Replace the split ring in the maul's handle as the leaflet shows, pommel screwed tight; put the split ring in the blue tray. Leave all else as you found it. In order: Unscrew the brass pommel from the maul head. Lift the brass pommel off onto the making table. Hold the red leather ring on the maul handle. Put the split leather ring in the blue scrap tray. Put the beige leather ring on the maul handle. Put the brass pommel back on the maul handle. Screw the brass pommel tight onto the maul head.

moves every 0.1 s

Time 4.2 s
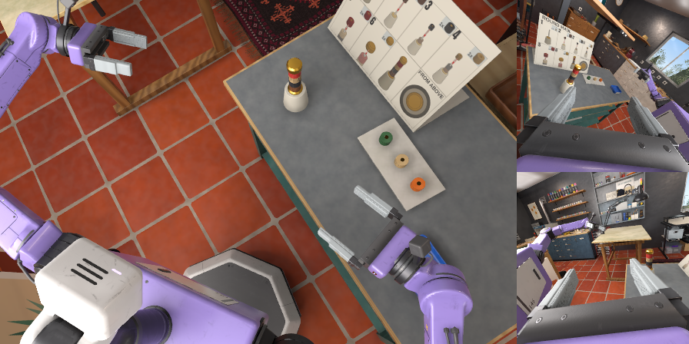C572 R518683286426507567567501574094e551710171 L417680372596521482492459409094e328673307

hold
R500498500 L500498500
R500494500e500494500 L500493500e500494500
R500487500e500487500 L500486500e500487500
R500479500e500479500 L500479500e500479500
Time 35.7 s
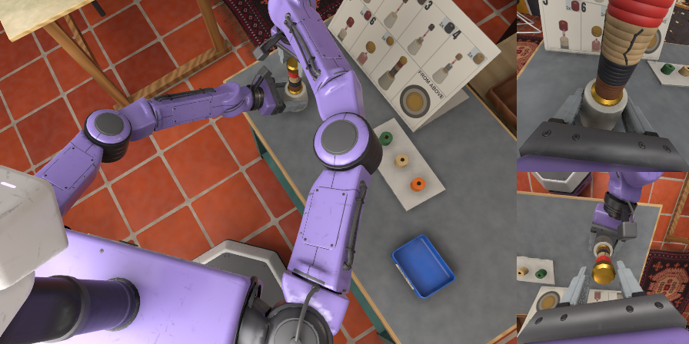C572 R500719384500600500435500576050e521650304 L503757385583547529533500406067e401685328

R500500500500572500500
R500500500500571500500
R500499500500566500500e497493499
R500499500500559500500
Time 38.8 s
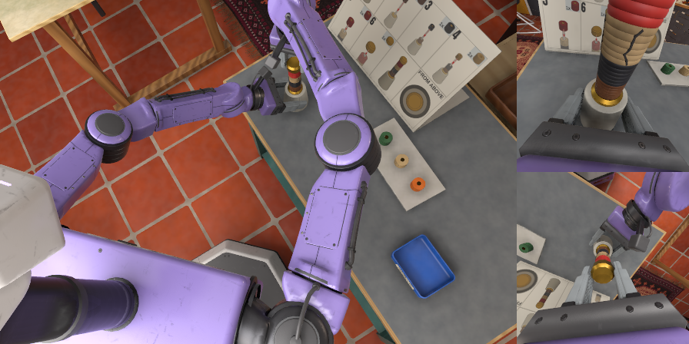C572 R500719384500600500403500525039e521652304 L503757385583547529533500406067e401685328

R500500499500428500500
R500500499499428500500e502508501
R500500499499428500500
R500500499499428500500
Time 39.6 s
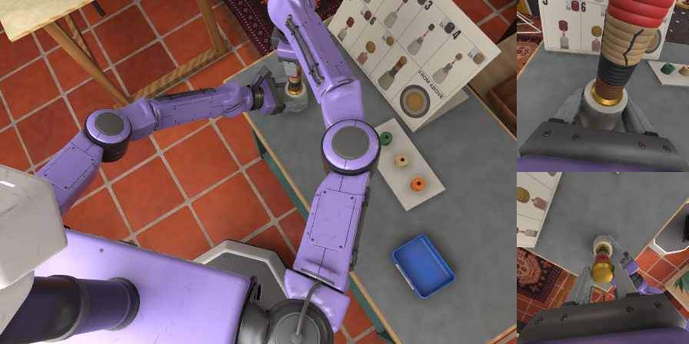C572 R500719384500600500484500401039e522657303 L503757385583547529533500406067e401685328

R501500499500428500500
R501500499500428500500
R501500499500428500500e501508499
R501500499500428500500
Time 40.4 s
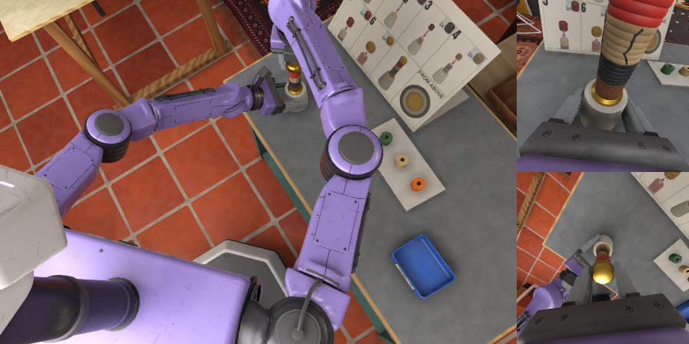C572 R500719384500600500600500494039e522661303 L503757385584547529533500406067e401685328

R500500500500441500500
R500500499500455500500
R500500499500469500511e500505500
R500500500500483500500
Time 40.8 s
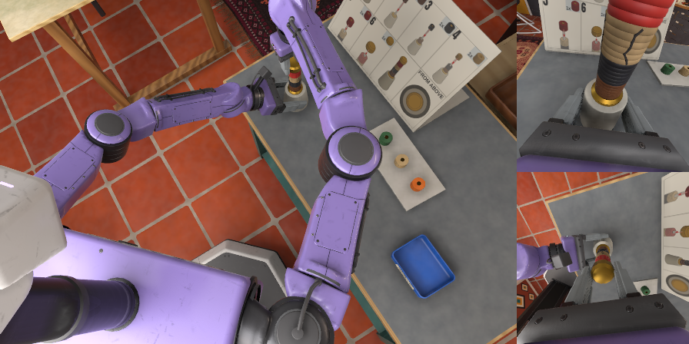C572 R500719384500600500587500550051e522662303 L503757385583547529533500406067e401685328

hold
hold
R500499500500503500500
R500499500500519500500
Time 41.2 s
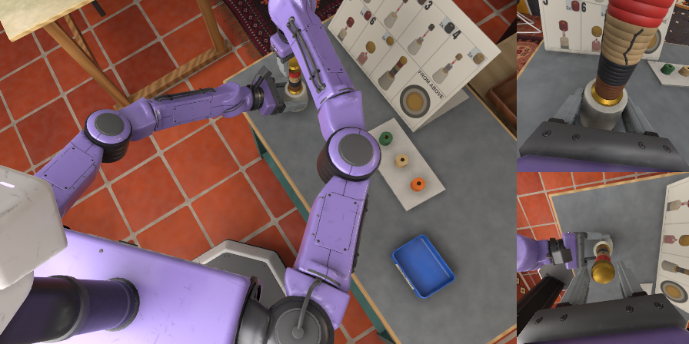C572 R500719384500600500584500555050e522663303 L503757385583547529533500406067e401685328

R500499500500537500500
R500500500500555500500
R500500499500565500500e502496500
R500500499500570500500
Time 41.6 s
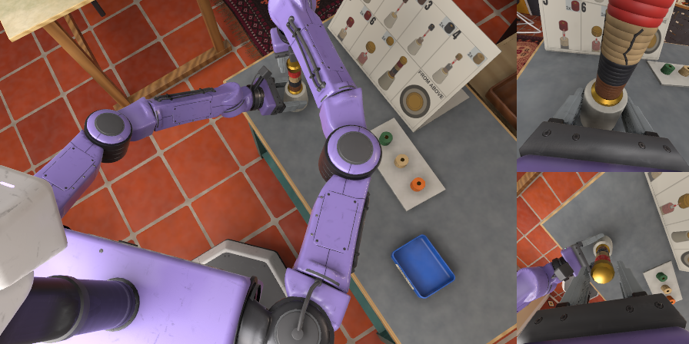C572 R500719384500600500599500516050e522661303 L503757385583547529533500406067e401685328

R500500500500572500500
R500500500500572500500e500494501
R500500500500572500500
R500499500500572500500
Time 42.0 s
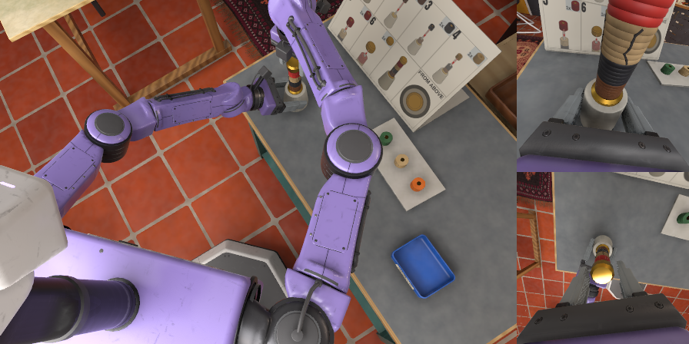C572 R500719384500600500571500430050e523659303 L503757385583547529533500406067e401685328

R500499500500572500500e499495501
R500500500500572500500
R500500500500572500500
R500500500500572500500e498494502
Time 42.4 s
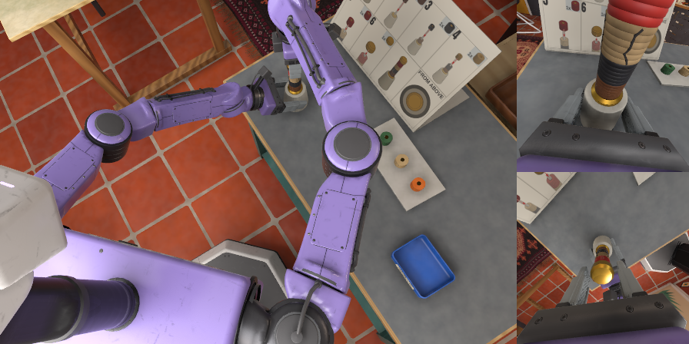C572 R500719384500600500496500400050e522657303 L503757385583547529533500406067e401685328

R500500500500572501500
R500500499500572501500
R500499499500572501500e500493501
R500499499499572500500
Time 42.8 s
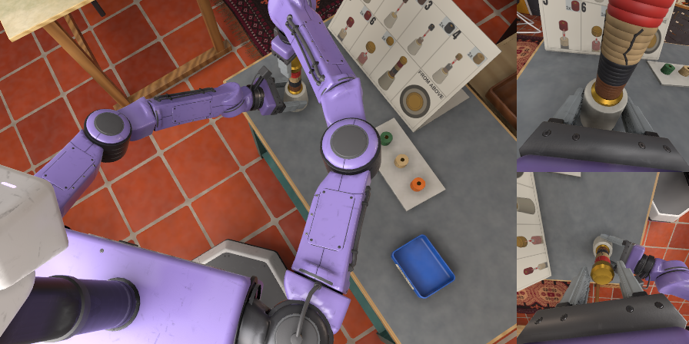C572 R500719384500600500423500436050e522654303 L503757385583547529533500406067e400685328

R500499500500572500500
R500500500500572500500e498492501
R500500500500572500500
R500500500500572501500e498495501
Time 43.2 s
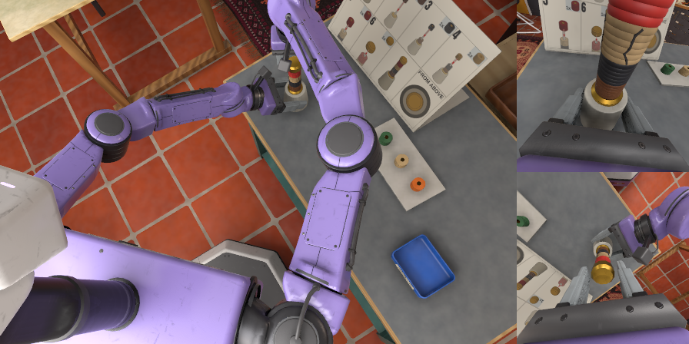C572 R500719384500600500401500514050e521652303 L503757385584547529533500406067e401685328

R500500500500572500500
R500500500500572500500
R500499500500572500500e497492500
R500500499500572500500
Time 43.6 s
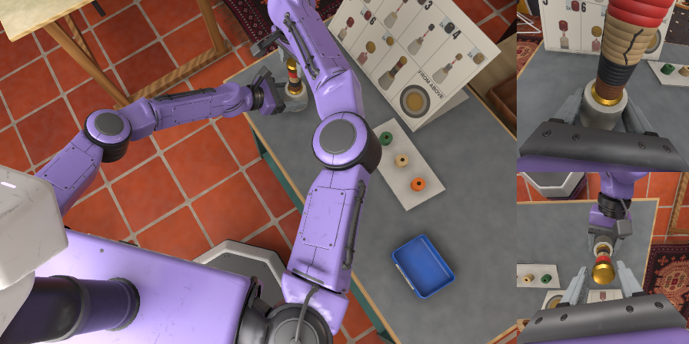C572 R500719384500600500444500583050e520649304 L503757385584547529533500406067e401685328

R500499500500571500500
R500500499500566500500e497493500
R500500500500559500500
R500500500500545500500
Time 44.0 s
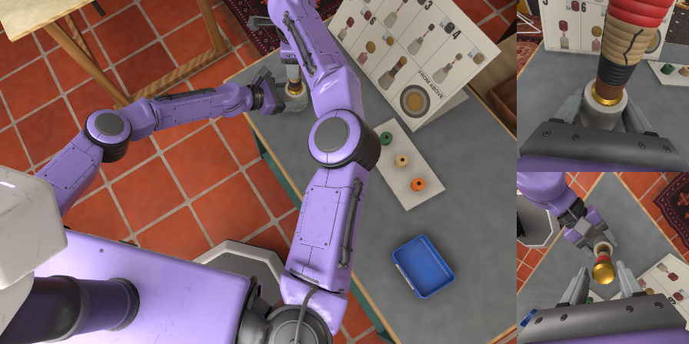C572 R500719384500600500510500600050e519647304 L503757385584547529533500406067e401685328

R501500500500531500500
R500499500500516500500
hold
hold
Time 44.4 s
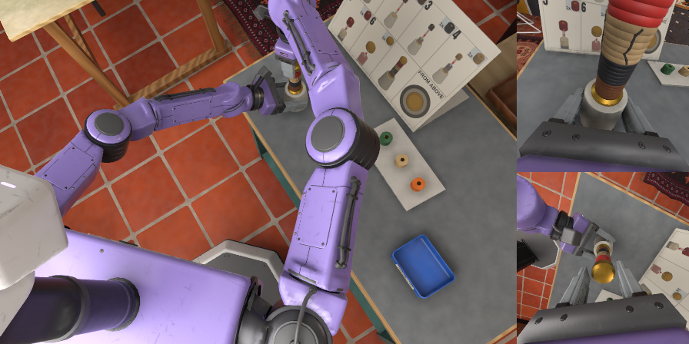C572 R500719384500600500544500590050e518646304 L503757385584547529533500406067e401685328

R500500500500500500460
R500500500500500500460
R500500500500500500460
R500500499500500500490
R500500499500500500490
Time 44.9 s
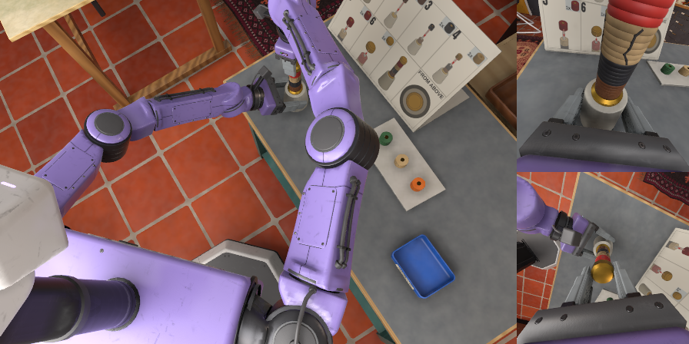C572 R500719384500600500544500590040e518646304 L503757385583547529533500406067e401685328

R500500499500500500490
hold
hold
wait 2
R500500500500483500500
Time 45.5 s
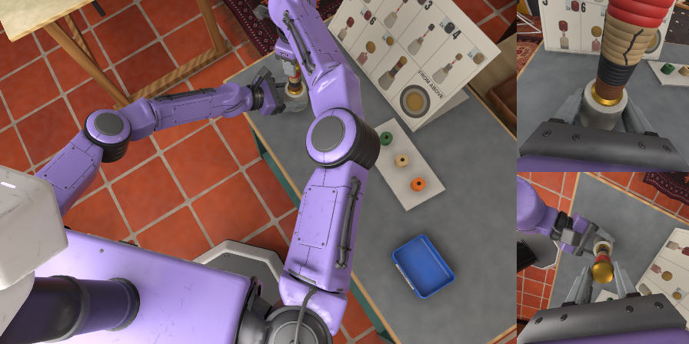C572 R500719384500600500544500590040e518646304 L503757385583547529533500406067e400685328

R500500500500465500500e504505499
R500500500500448500500
R500500499500440500500
R500500499500436500500e506507499
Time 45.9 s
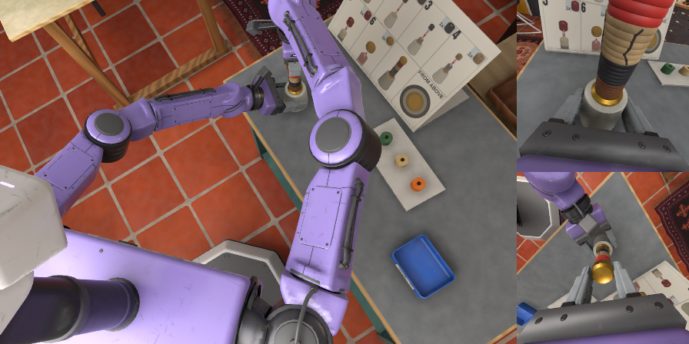C572 R500719384500600500497500600040e519647304 L503757385583547529533500406067e401685328

R499500499500434500500
R499500500500434500500
R500500500499434500500e503511499
R500500499499434500500
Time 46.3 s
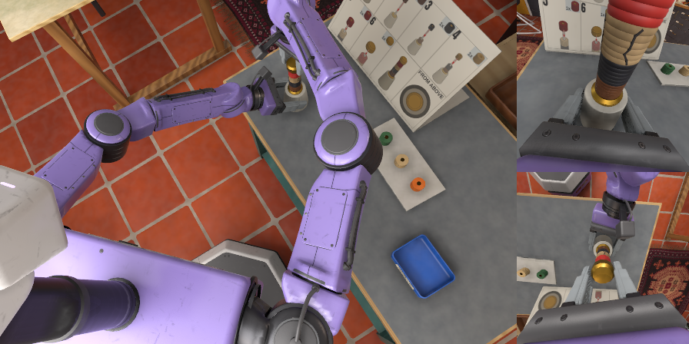C572 R500719384501600501423500563040e521650303 L503757385583547529533500406067e400685328

R500500499499434500500
R500500499499434500500
R500500499499434500500
R500500499499433500500e502509500
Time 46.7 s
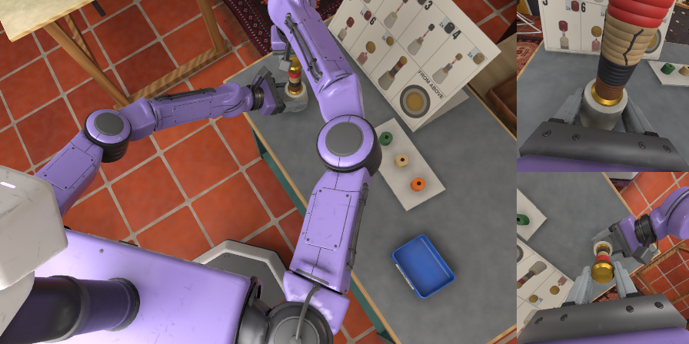C572 R500718384500600501400500492040e521652303 L503757385583547529533500406067e401685328

R500500499499433500500
R500500499499434500500
R500500499499434500500e500507499
R500500499500434500500
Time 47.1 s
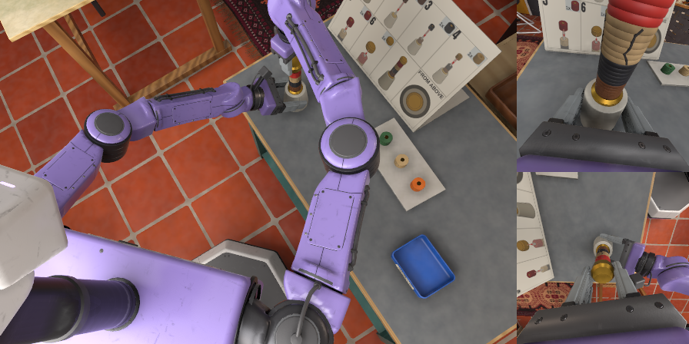C572 R500718384500600500434501425040e522655303 L503757385583547529533500406067e401685328

R500500499500434500500
R500500499499434500500e500509499
R501500499499435500500
R500500499500439500500
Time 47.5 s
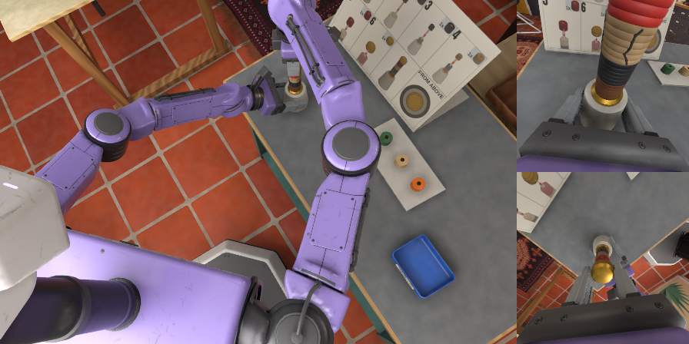C572 R500718384500600500504500400040e522657303 L503757385583547529533500406067e400685328

R500500499500446500500
R501500499500459500500
R501500499500472500500
R500497500500485500500
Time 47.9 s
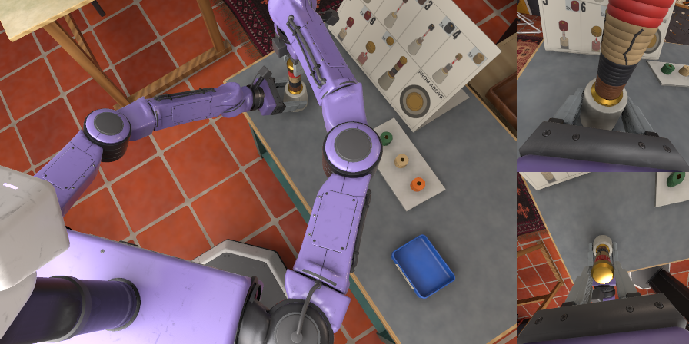C572 R500718384499600500548501412040e523658303 L503757385583547529533500406067e400685328

R500495500
hold
hold
R500498499
hold
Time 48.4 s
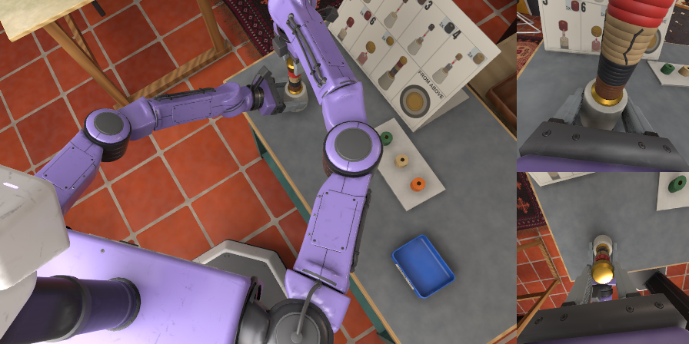C572 R500717384500600500551500414040e523658303 L503757385584547529533500406067e400685328

hold
hold
L500500500500500500527
hold
hold
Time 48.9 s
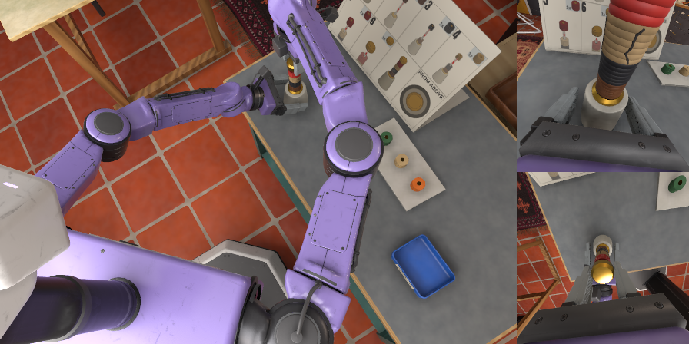C572 R500717384500600500551500414040e523657303 L503757386583547529533500406094e400685328

hold
L500499499
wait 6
L500499499
hold
hold
hold
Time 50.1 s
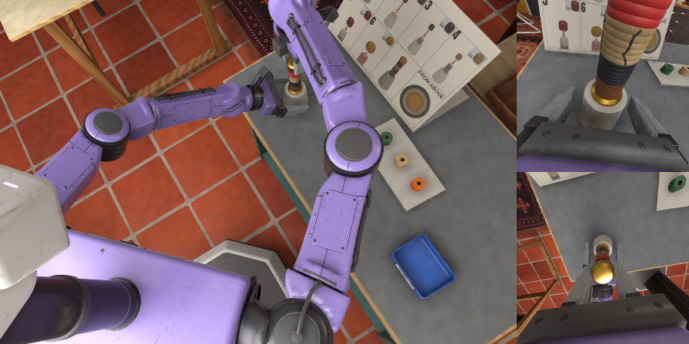C572 R500717384500600500551500414040e523657303 L503757385583547529533500406094e400685329

R500494500e499501500
R501489499500499500500
R504483496500497500500
R509482492500495500500
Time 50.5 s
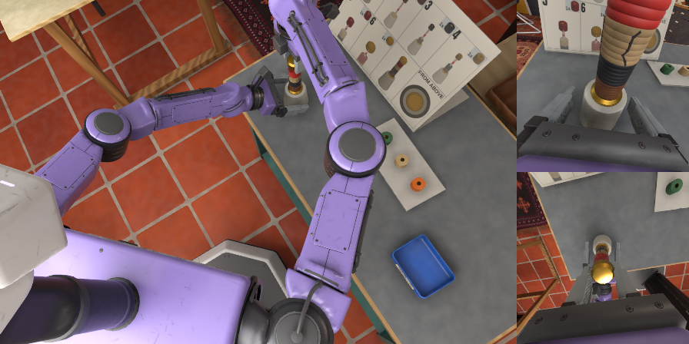C572 R501714383500600500552500415040e523657303 L503757385584547529533500406094e400685328

R518489485499492500500 L496498498
R526502479498488500500 L491496497
R533520473498484501500e540513479 L483491494
R534534471499480502500e541522475 L476486492500500501494
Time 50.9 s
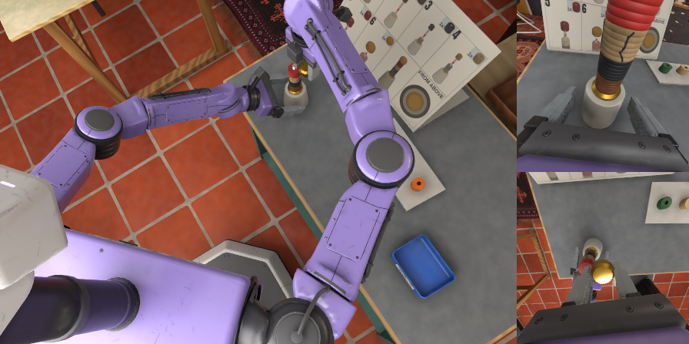C572 R509716376499600499564500423040e533657298 L500755384583547529533500406094e396685330

R533546472499478501500e535527475 L472481489500499501500
R529552475499477501500e527528476 L472477489499498502483
R524558478500477500500e519528480 L481472490498495503500
R521560480501477500500e515528482 L491465493497493506484
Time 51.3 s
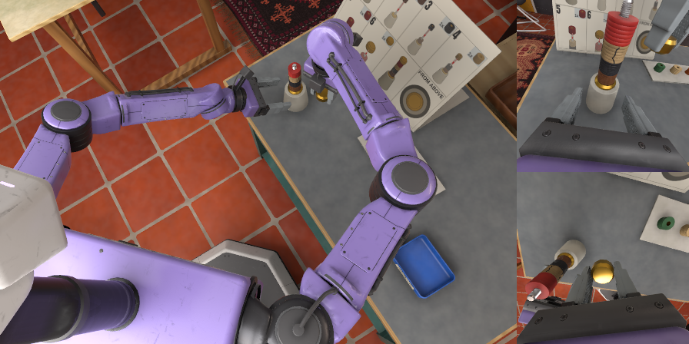C572 R519733368499600498582500443040e543666290 L492748381581550532537500407059e381681333

R518562483501478499500e509528484 L503455496495489509500
R515562484502480499500e505528487 L508448498494486512497
R511557487502484499500e501525490 L510443499493485513500
R508549490502488499500e498521494 L508443498493485514500
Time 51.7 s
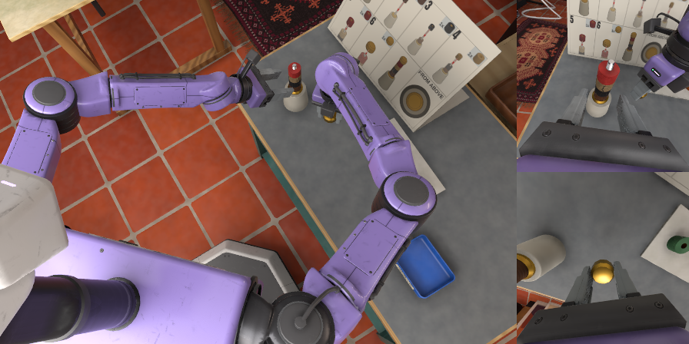C572 R524754363500600499593500462040e546676286 L494731380569561539550499414054e381666337

R504538494e495517497 L505447499493486512500
R501528497 L504455499494488511500
R500520499 L503467500495491508500
R500514500 L503478501496494506500
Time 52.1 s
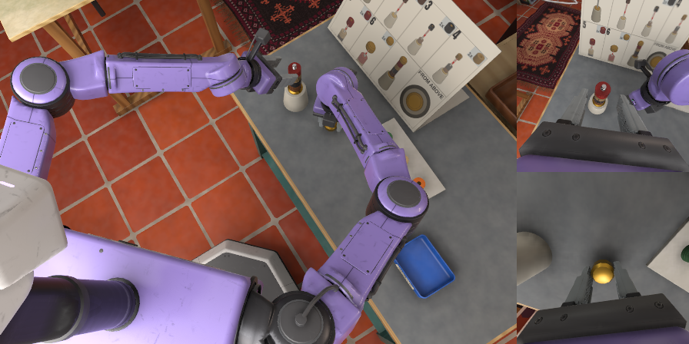C572 R524764362500600500594500466040e544680285 L495716380556571543561500421054e387650338

R500509500500500500500 L502488500
hold
hold
hold
hold
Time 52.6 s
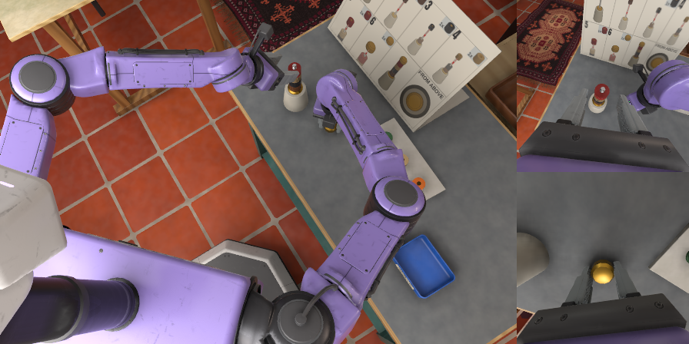C572 R524765362500600500594500466040e543681285 L496714380553573543563500422054e389647337

R500500500500500500514
hold
hold
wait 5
L500500501
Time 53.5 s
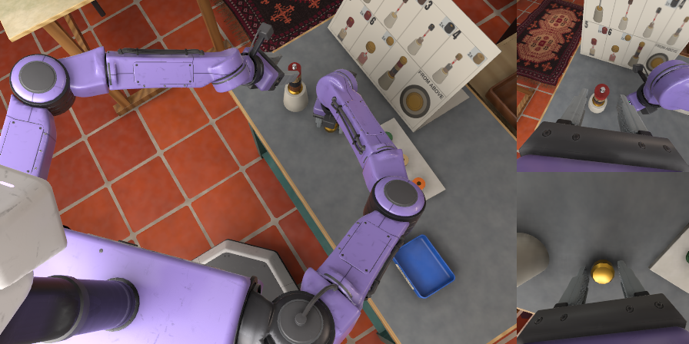C572 R524765362500600500594500466054e543681285 L496714380553573543563500422054e389647337

hold
L500500501
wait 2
L501503502
L502508503501500499500
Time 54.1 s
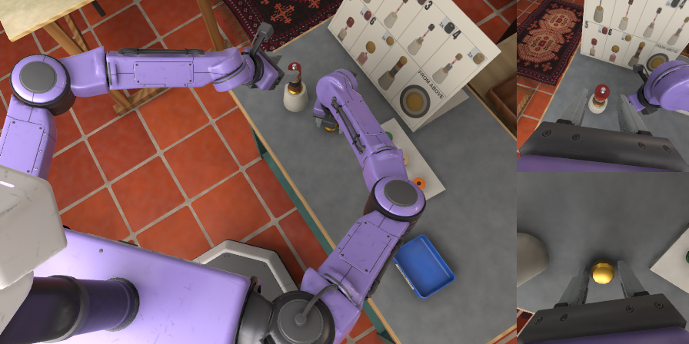C572 R524765362500600500594500466054e543681285 L496714381553573543563500422054e389647337

L506514506
L509518508
L511519511
L512518510
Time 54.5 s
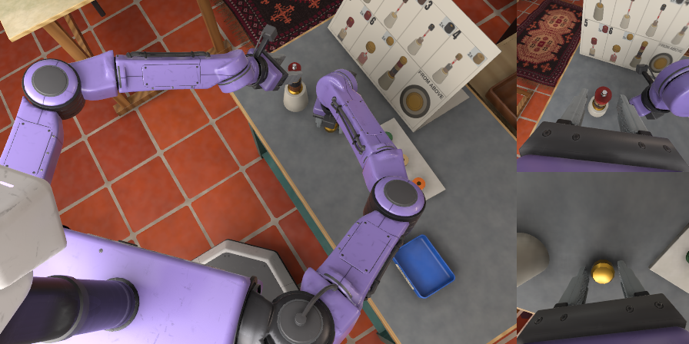C572 R524765362500600500594500466054e543681285 L498720383554572544562500422054e393652337

L510515509
L509511507
L505507504
hold
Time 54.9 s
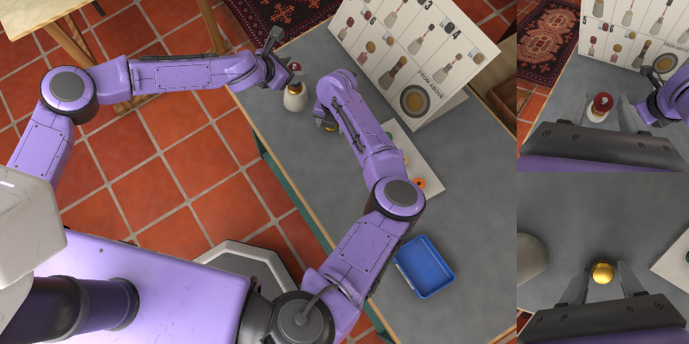C572 R524765362500600500594500466054e543681285 L501724386554572544562500422054e397656336

hold
L500500500500499500460
L500499499500500500460
L500499500500500500460
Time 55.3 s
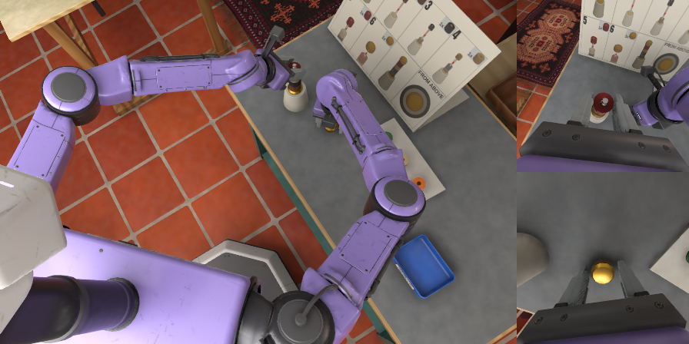C572 R524765362500600500594500466054e543681285 L502724386554572544563500422031e398656336

L500500500500500500490
L500500500500500500490
L500500500500500500490
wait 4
R499495500 L500494500
R499488500 L500487500
R499476500501499499500 L500475500
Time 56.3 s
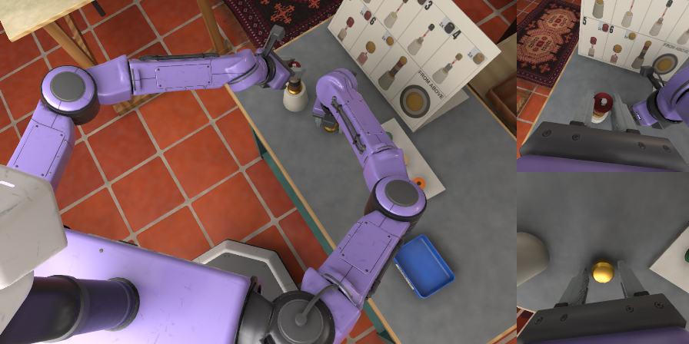C572 R524764362500600500594500466054e543681285 L502723386554572544563500422031e397655336

R497466501503499499500e514486494 L499467500
R490459505509498497500e517485492 L494466500500499500500
R482457510516497495500e518485490 L487473500
R475458514520496494500e515486491 L474486501500498500500
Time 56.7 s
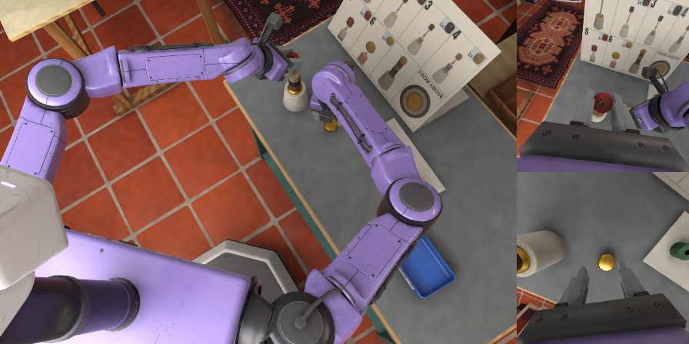C572 R522752363503600509595500468054e548676283 L500713386554572544563501422031e394649337

R472457516522495493500e511487494 L461498502500497500500
R470455518523495493500e508488496 L451503503500497500500
R469452519523495493500e505488499 L450503503500497500500
R469449520523495494500e502488502 L459500502
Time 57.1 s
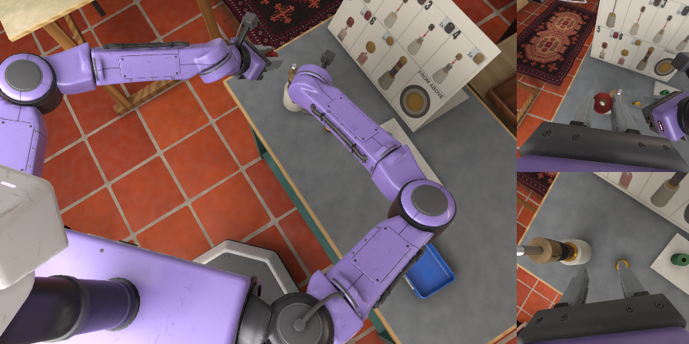C572 R514739369510594531596499473054e552671281 L488712387553572546565501424031e381646338

R470446520523495495500e500487504 L471500501499499500500
R472448520521495496500e498490505 L485501500
R475454518518496497500e496493506
R481465515514497497500
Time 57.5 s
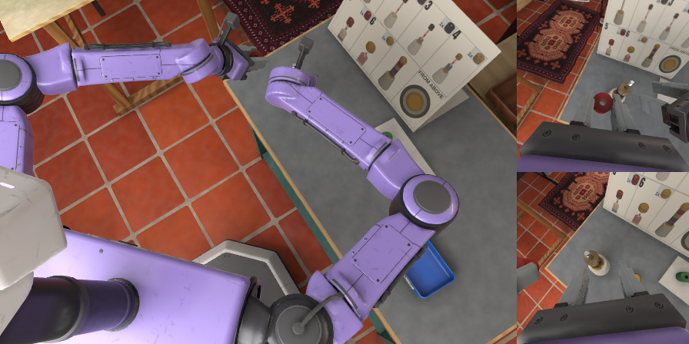C572 R503720376513581557598499478054e551668283 L479712387552572546566500425031e375645338

R486476511510498498500
R492487506
hold
hold
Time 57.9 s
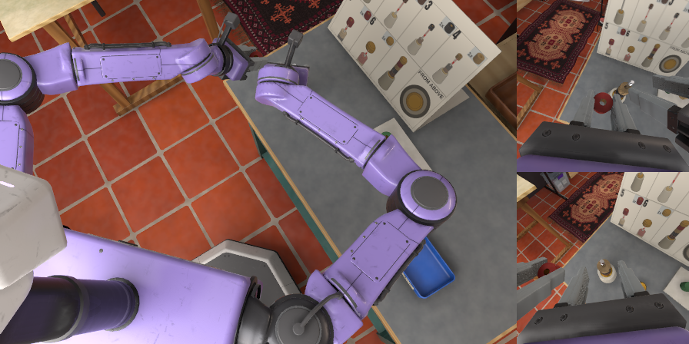C572 R499714379514576564598499480054e550667284 L479712387552572546566500425031e375645338

hold
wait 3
R500505499
R500511499
R500520500
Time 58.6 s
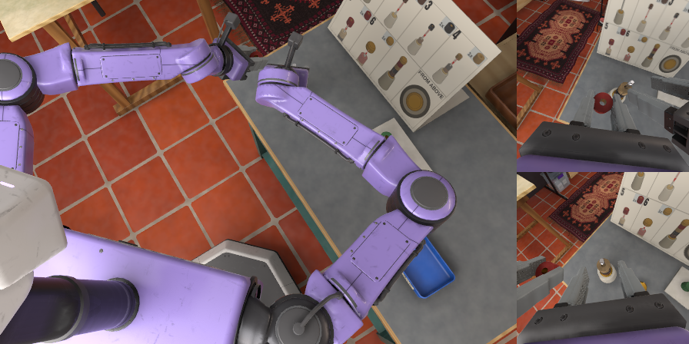C572 R499716379514576564598499480054e550667284 L479712387552572546566500425031e375645338

R500526503
R501528507e494513502
R502525512
R502522514
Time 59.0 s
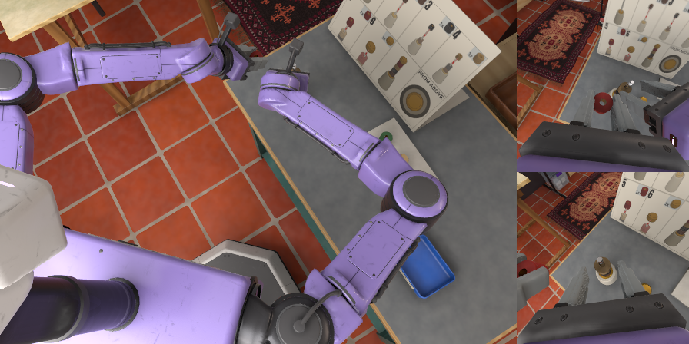C572 R500725381513576563598499480054e548671285 L479712387552572546566500425031e375645338

R502520515
R502516513
R502513511
R501508507
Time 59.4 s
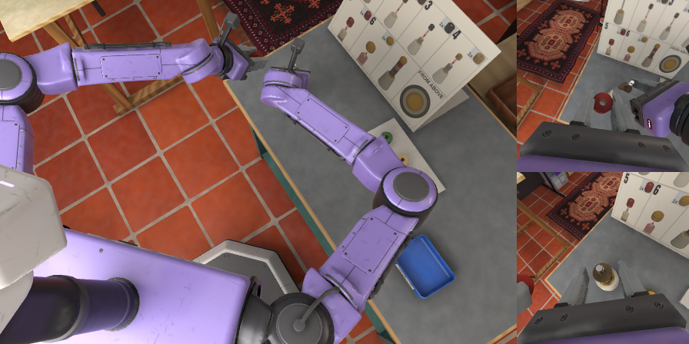C572 R500730386514576564598499480054e545672287 L479712387552572546566500425031e375645338

hold
hold
R500500500501500501460
R500500500500500501460
